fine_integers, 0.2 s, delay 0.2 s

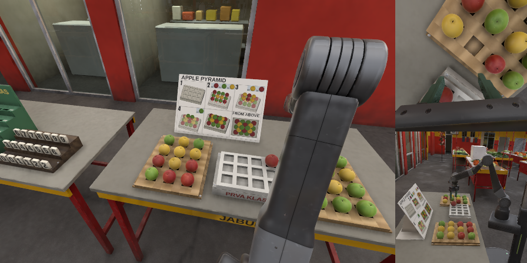R 591 30 105, 5 0 -100, -38 -93 -2, 67. Base. Camera -96 50 626, 67 45 -59, 56 -83 0
59114,3020,10543,-30715,6021,-839,6678,0,0,0

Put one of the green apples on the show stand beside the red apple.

63452,-4811,9065,-32222,6370,-1420,6678,12,15,0
